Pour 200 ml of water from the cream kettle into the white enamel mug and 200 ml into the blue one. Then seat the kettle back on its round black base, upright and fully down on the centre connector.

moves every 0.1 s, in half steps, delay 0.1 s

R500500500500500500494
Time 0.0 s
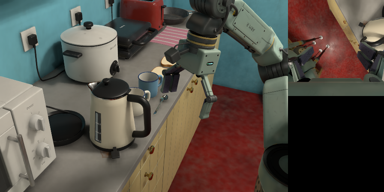C533 R526597399485598489447501585120e597593440

R503510506499496501500
R509526514493492504482e522532512
R516544526488488507500e554546510
R521558536485482510483e582552500
R520560549483478515500e586560496
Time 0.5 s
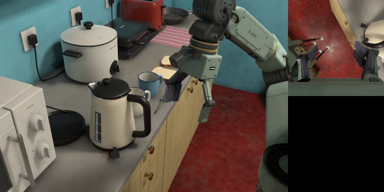C533 R528604403482597482441504581101e602599442

R510544562484476520486e573560495
R500522574484476526500e555550494
R491502580488478530493e539534493
R483484585491480533500e514532502
R475474589494482533491e486532515
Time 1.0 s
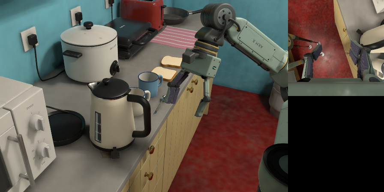C533 R529611421468587464425499566079e620612440

R466476592492480529500e472520518
R459480593489478523489e457506520
R450496585488476513500e440486520
R446518572487472499490e425462515
R448528555488474489500e417458513
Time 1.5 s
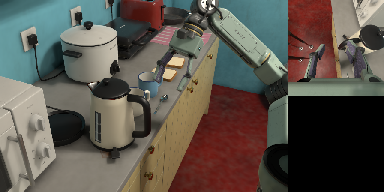C533 R519607445460575447414489550064e611616445

R455528540491480483496e417468510
R465524525494484486500e430480508
R476516516497488489500
R488508507498494493500
hold
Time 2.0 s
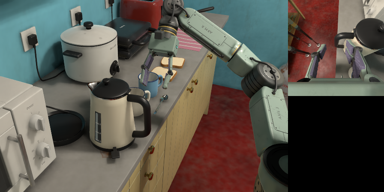C533 R510613454478574436406503535058e591609448

R500500500
hold
hold
R497508492
R492522482500500500497
R489538471
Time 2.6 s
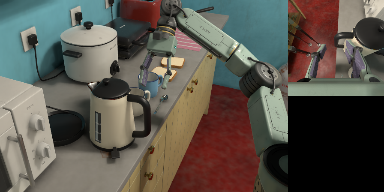C533 R509614453479574436406503535058e590609448

R485548464500500500496
R485550461
R486546462500500500497
R489538468e511516502
R491532475500498500496e511510500
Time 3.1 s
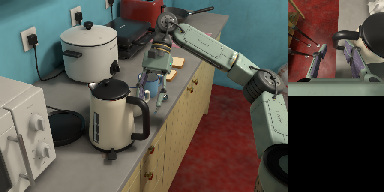C533 R506626444479574437406504535049e594616449

R492526479e507514501
R494522480e507514501
R497514486
hold
hold
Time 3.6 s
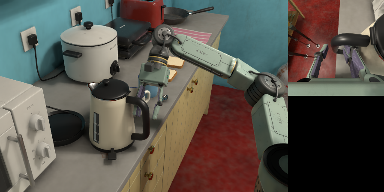C533 R504632438480574436406504534046e596619450

R499500501499500501460
R499500501500500500460
R500500500500500500460
R500500500500500500462
hold
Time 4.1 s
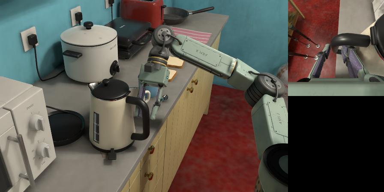C533 R504633438480574436406503534030e596619450

hold
hold
hold
R499498499
R497488500
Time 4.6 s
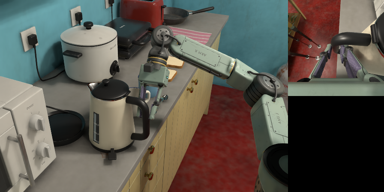C533 R504633439482574435406507534023e595619450

R497472500
R500452500
R501436501
R503432500
R500430503
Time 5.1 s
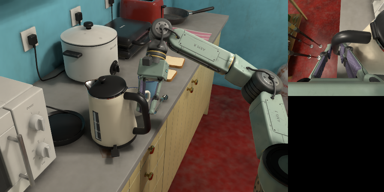C533 R504626438483574435406508534023e593615449

R500440503e500474492
R501454501e504480493
R500472500e510494495
Re510502498
hold
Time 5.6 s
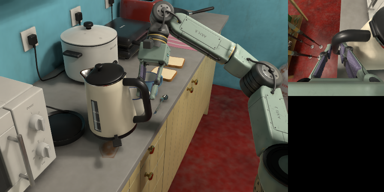C533 R504614438483575436406508534024e590608448

R501492501
R501492501502500513500
R503502503502500516500
R504516507499500516500
R506530511495500514500
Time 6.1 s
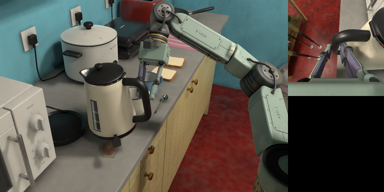C533 R504615439481574436406505534024e591609448

R507542512495500514500
R507544512495500514500
R506540511496500513500e520532505
R503532508498500511500e516526504
R503522503
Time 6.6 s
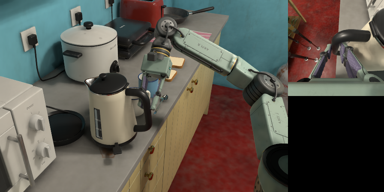C533 R505627441478570432406504534024e595619450

R504516501
R503514503502500510521
R500514500500500500500
R499510499
hold
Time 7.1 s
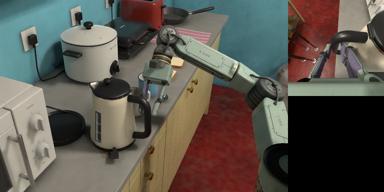C533 R505632442476569431406501534030e597623450

hold
hold
hold
hold
R498508490501504499500
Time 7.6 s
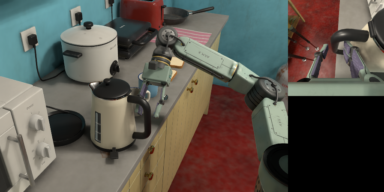C533 R505633442476569432406502534046e597623450

R497516480503508497500
R496518475501508496500
R496514477500508497500
R498508487
hold
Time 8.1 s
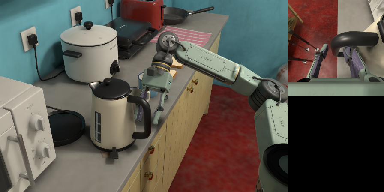C533 R504636437474570434408503540046e601624450

hold
R500500500500500500460
R500500500500500500460
R500500500500500500460
R500500500500500500462
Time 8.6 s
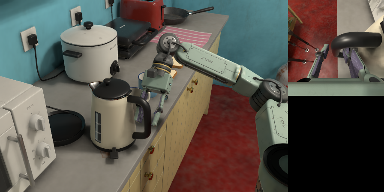C533 R504637437474570434408503540038e601625450

hold
hold
hold
hold
R500496500
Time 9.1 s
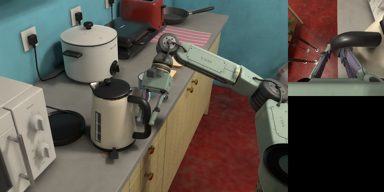C533 R504637437474570434409504540022e601625450

R500484500
R500466500
R499444499503500503500
R499432501e497464494
R502426504e501466493
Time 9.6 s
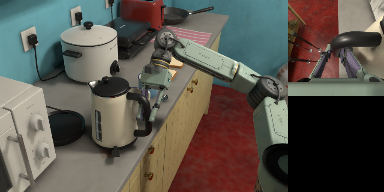C533 R504632436478571433409509540022e598621450

R502432504e501474493
R500448500e503482494
R500466500e507492496
R501480501e511498497
Re513504498
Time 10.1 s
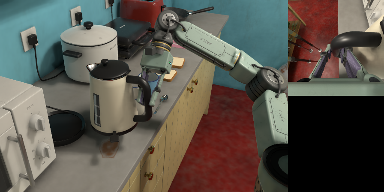C533 R504618437477571433409508540022e596613448

hold
hold
R499492499505504513500
R497494494505508515500
R497494492505514515500
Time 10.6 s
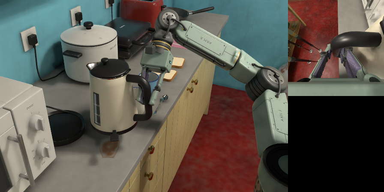C533 R504618436475571434409507541022e596613448

R495494487503516511500
R492494485502522507500
R490492482500526506500
R487488482497528503500
R483482484496528499500e519476488
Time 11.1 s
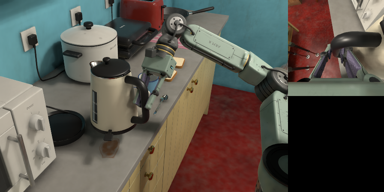C533 R502619433463570438418507557022e604613447

R480478486493528496500e508468488
R480476489491528495500e505468489
R481476491491526495500
R480476492491526495500
R477476495490526496500
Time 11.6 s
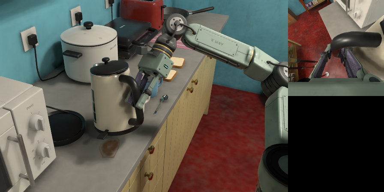C533 R496615429456567440436524573022e605607444

R477476498490528496500
R477476501487528496500
R477476504487526496500e493490499
R476478505487526496500e492500503
R478480506489526498500e497498500
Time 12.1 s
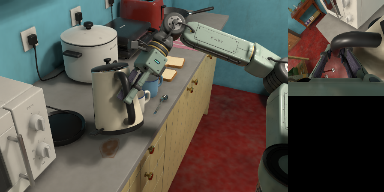C533 R489611428447561441459542581022e605603443

R479480508487526499500e501490496
R481478512486526498500e504484493
R481480515486528498500e507484493
R482480516486528500500e507486493
R485482516486526500500e507500498
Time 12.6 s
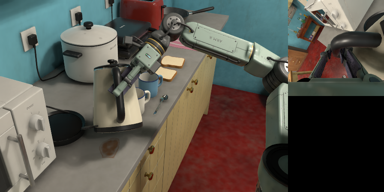C533 R483607431437554445482559579022e605602443

R485484519484526499500e503510503
R486484520483528501500e508506500
R489484520483526503500e513498495
R491484522483526503500e515490492
R492486523484526502500e514488491
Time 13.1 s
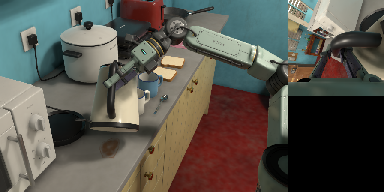C533 R478604435424544452500574568022e608605442

R496490521487524502500e515490490
R498492520489520503500e514492491
R499494516490516505500e511494494
R500496511494512503500e508494494
R503496508496508502500e504494496
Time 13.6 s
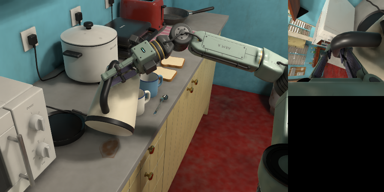C533 R476603441414535462510583554022e613604441

R504496507497506500500e500494497
R503494503499504501500e500494497
R503496503499504499500e499496499
Re499496499
R503492500501502499500
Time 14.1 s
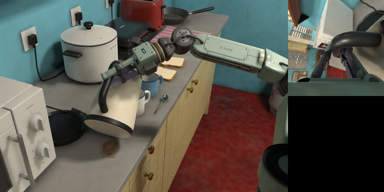C533 R476604443412534465513585550022e615604440

hold
hold
R503494500500500500500
hold
R503492503500500500500
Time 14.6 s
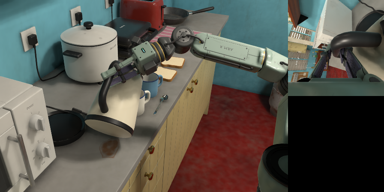C533 R476604443413535466514586550022e615603439

R504492507496500502500
R506494511492500503500
R507496512490500505500
R509494514487500505500
R509492517486500506500
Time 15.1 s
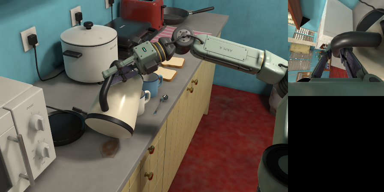C533 R477604445412531464513589545022e615607441

R509490517487500505500
R508488515490500505500
R507486512490500505500
R506484511490500505500
R506484511490500505500
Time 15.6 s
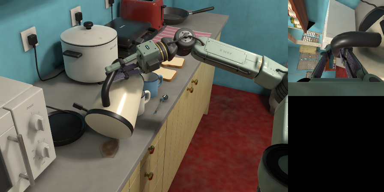C533 R478603449411523461509594534022e615613443

R505484510490500505500
R505486510492500503500
R506486508492500503500
R506486505
R504486507493502504500
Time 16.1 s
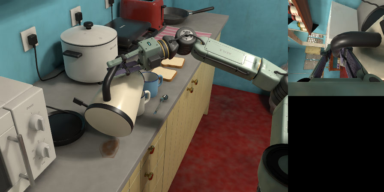C533 R479601452411518459507596527022e614615444

R504488507492500503500
R504488507492500503500
R504488507494500503500
R504486507493500504500
R504488507492500503500
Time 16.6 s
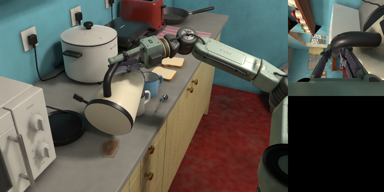C533 R480599454410514458505597522022e614617444

R503488508492500503500
R506488508493500504500
R506486508493500504500
R504488507492500503500
R504488507492500503500
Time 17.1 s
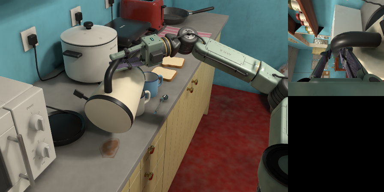C533 R481597457410510458503598517022e613619445

R504488507492502503500
R505488510492502503500
R504488507
hold
R501492499497500503500
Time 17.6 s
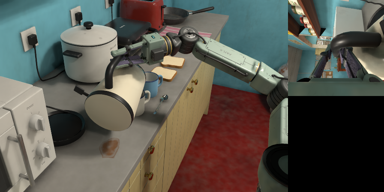C533 R481596459410507458502599512022e613620445

hold
hold
R501494499496500502500
hold
hold
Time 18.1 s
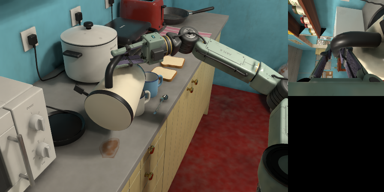C533 R481596459410507458502599512022e613620445

hold
hold
hold
hold
hold
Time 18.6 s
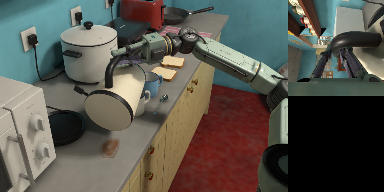C533 R481596459410507458502599512022e613621445

R504492498
hold
hold
hold
hold
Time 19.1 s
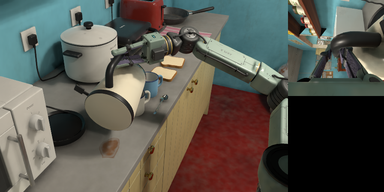C533 R482595459410507458502599512022e613620445

hold
R495508479511500497500
R487522458524500492500
R486530448528498491500
R489530454527498492500
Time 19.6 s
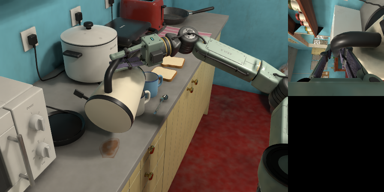C533 R480598455410514459505598521022e614617444

R492520468521500492500
R497506480513500495500
hold
R501496499503500500500
R500494500
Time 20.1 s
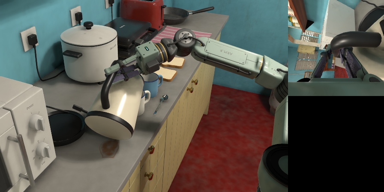C533 R478604447411526462511592537022e615611442

hold
hold
R503494500
hold
hold
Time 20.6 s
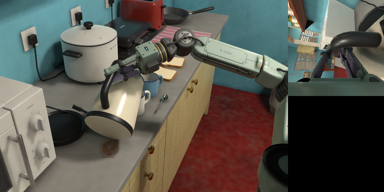C533 R477604447411526462511592538022e615611442

hold
hold
hold
hold
hold
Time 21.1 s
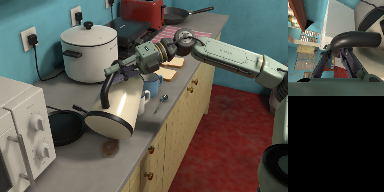C533 R478604447411526462511592538022e615611442

hold
hold
hold
hold
hold
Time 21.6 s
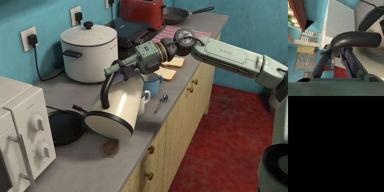C533 R478604447411526462511592538022e615611442

hold
hold
hold
hold
hold
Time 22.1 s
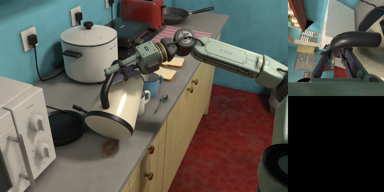C533 R478604447411526462511592538022e615611442

hold
hold
hold
hold
hold
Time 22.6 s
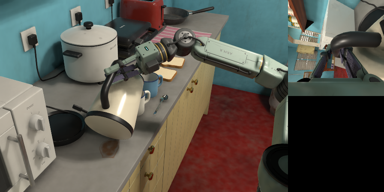C533 R478604447411526462511592538022e615611442

hold
hold
hold
hold
hold
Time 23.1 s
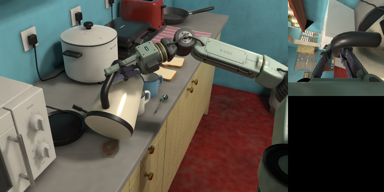C533 R478604447411526462511592538022e615611442

hold
hold
hold
hold
R504492504499500501500
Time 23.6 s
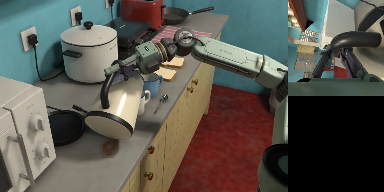C533 R478604447411526462511592538022e615611442

R506490511494500503500
R508488515489500503500
R508484515486500506500
R506480517486500506500
R508478518487500505500
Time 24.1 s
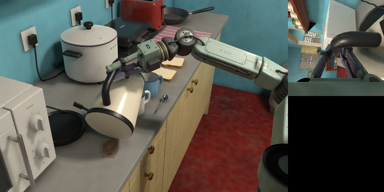C533 R479602450411522460509594532022e615614443

R509480517487500505500
R507482512489500506500
R505484513490500505500
R505486513490500505500
R505486510490500505500
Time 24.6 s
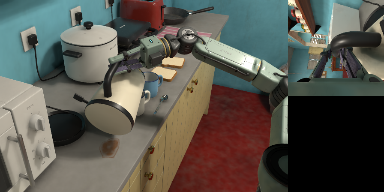C533 R480599454410515458506597522022e614618444

R506486508490500505500
R506486508492500503500
R504488507492502503500
R503488508492502503500
R504490507492500503500
